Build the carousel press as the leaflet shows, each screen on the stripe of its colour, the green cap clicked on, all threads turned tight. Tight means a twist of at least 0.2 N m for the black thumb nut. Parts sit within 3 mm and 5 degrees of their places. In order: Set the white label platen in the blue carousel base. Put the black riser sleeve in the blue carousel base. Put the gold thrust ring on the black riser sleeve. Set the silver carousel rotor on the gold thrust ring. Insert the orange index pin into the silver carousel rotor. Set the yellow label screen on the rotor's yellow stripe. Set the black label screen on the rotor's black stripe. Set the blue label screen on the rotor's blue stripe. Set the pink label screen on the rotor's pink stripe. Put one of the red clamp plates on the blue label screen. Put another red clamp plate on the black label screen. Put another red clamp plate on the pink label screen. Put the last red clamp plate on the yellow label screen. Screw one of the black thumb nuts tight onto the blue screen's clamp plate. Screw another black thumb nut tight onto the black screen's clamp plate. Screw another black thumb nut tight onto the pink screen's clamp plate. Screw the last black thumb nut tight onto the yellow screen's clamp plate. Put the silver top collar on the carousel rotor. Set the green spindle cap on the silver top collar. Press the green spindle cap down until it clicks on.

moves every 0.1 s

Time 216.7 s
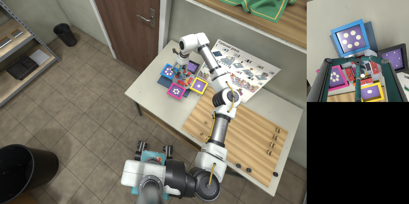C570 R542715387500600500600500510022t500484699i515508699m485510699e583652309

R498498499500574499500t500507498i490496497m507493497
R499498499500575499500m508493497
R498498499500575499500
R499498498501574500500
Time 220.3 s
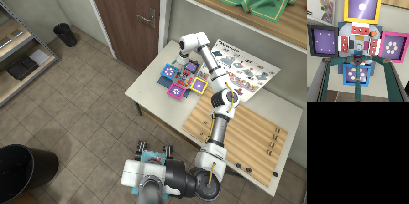C570 R542714388500600500418500443031t500478699i519511699m481511699e583654309

R499499499500426500500i501500500
R499499499500426500500
R499498498500426500500
R499498498500426500500
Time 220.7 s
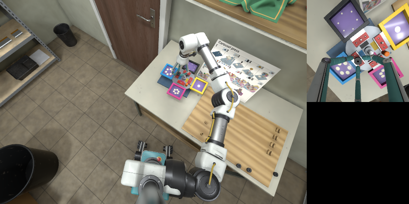C570 R542715388500600500488500401033t500477699i520511699m481512699e583653309

R499498499500426500500
R499499499500426500500
R499499499500426500500
R499499499500426500500
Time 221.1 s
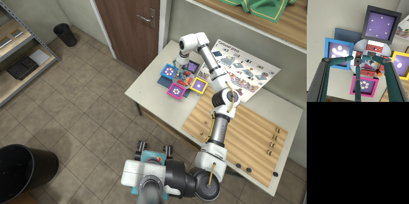C570 R542714387500600500573500432033t500477699i520511699m480512699e583652309

R499498499500426500500
R499498499500426500500
R499499499500427500500
R499499499500427500500
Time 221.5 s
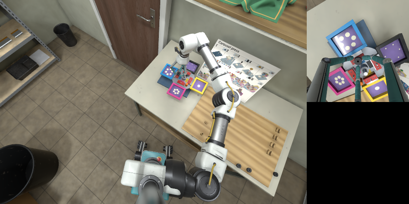C570 R542714388500600500600500509033t500477699i520511699m480512699e583652309

R499499499500426500500
R498499499499426500500
R498499499499426500500
R498499499499426500500
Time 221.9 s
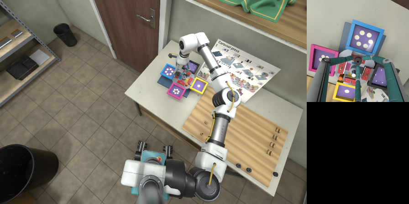C570 R541714388500600500560500580033t500477699i520511699m480512699e583651309

R499500499500426500500
R499501499500430500500
R500501498500449500500
R499500499
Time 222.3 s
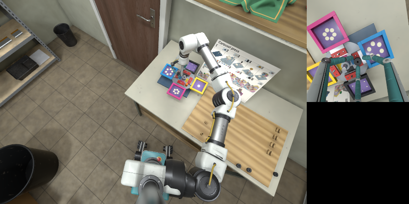C570 R541715388500600500493500600033t500477699i520511699m480512699e583651309

hold
hold
hold
hold
R499499498500501500500t500504500i496498500m503498500
